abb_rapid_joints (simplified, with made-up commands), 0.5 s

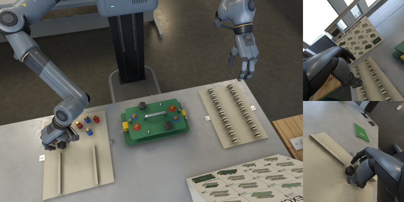R joints 62 64 -88 88 54 -84 132, 606 -406 36, 0 0 -100, 11 -99 0, 26, tips 16 17 123, 26 76 125, 6 44 75, -13 40 66. L joints 33 108 -46 130 49 -38 67, 558 339 239, 18 0 -98, -98 0 -18, 67, tips 16 -5 124, 27 -88 125, 6 -88 125, -13 -40 67. Torso joints 627. Base. Camera 941 -112 803, -50 14 -86, 25 97 2
T_ROB_R: MoveAbsJ [62.1,63.8,-87.6,88.1,54.0,-83.6,132.3], v10, fine, tool0;
T_ROB_R: g_MoveTo 25.9;
T_ROB_R: Set_thumb [16.5,17.2,123.4];
T_ROB_R: Set_index [26.1,75.5,125.1];
T_ROB_R: Set_middle [5.6,43.5,75.1];
T_ROB_R: Set_ring [-13.1,40.0,66.3];
T_ROB_L: MoveAbsJ [33.4,107.8,-46.4,130.4,49.3,-37.8,67.0], v10, fine, tool0;
T_ROB_L: g_MoveTo 67.0;
T_ROB_L: Set_thumb [16.5,-4.8,123.6];
T_ROB_L: Set_index [27.3,-88.3,124.8];
T_ROB_L: Set_middle [5.6,-88.2,124.7];
T_ROB_L: Set_ring [-13.1,-40.4,66.7];
Set_torso [627.1];
Set_base [0.0,0.0,0.0];

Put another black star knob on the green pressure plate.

T_ROB_R: MoveAbsJ [62.1,62.9,-88.9,87.1,54.0,-82.5,132.9], v20, fine, tool0;
T_ROB_R: g_MoveTo 25.7;
T_ROB_R: Set_thumb [15.8,16.5,123.6];
T_ROB_R: Set_index [26.1,75.6,125.1];
T_ROB_R: Set_middle [5.6,43.3,74.4];
T_ROB_R: Set_ring [-13.3,40.8,66.3];
T_ROB_L: MoveAbsJ [33.3,107.7,-46.5,130.4,48.8,-37.7,67.2], v10, fine, tool0;
T_ROB_L: Set_thumb [16.6,-4.9,123.6];
T_ROB_L: Set_index [27.5,-88.3,124.8];
T_ROB_L: Set_middle [5.6,-88.4,124.7];
T_ROB_L: Set_ring [-13.1,-40.4,66.8];
Set_torso [629.0];
Set_base [0.1,0.0,0.0];
